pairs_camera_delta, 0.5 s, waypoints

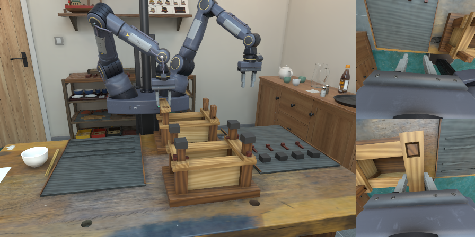R -70 -73 1234, 0 94 34, -98 6 -17, 43. L 361 -174 1325, 0 94 33, -98 6 -17, 40. Base. Camera 562, 0 -94 -34

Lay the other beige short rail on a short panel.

R: position x=+0 y=+55 z=+20 grip=-10 | L: position x=+0 y=+0 z=+0 rotation rx=+0.1 ry=+0.0 rz=+0.0 | base forward=+0 left=+0 turn_left=+0.0
